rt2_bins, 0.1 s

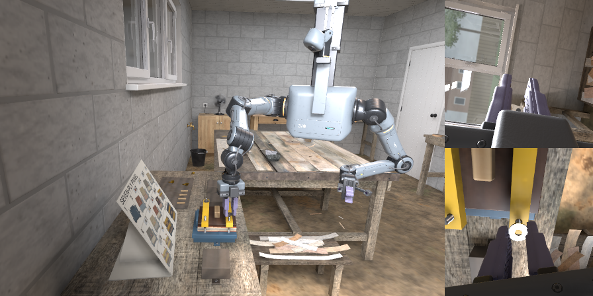R 643 -250 125, 0 0 -100, -64 77 0, 22. L 327 172 139, 100 -1 -1, -1 -1 -100, 20. Base. Camera 1501 65 597, -90 -37 -24, -39 92 3

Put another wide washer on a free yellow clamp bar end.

0 128 128 127 126 130 128 255 128 128 128 128 128 128 201 128 128 128
